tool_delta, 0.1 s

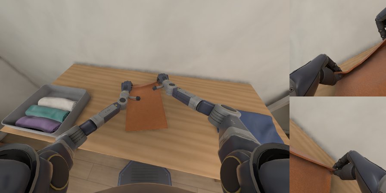R 123 580 630, -9 84 54, -14 -55 83, 0, tips 14 41 125, 25 51 126, 4 52 126, -13 47 122, -28 49 109. L -115 591 578, 10 71 70, 3 70 -71, 0, tips 16 -39 125, 22 -50 126, 4 -51 127, -13 -47 122, -27 -49 109. Base. Head 0 52. Camera 1425, 0 79 62, 100 0 0

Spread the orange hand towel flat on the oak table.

R498509498500500500500t504531486i494484493m501489495r500500500l501500500 L500500500t502471487i497519492m501511494r500500500l500500500 B500500500 E501500
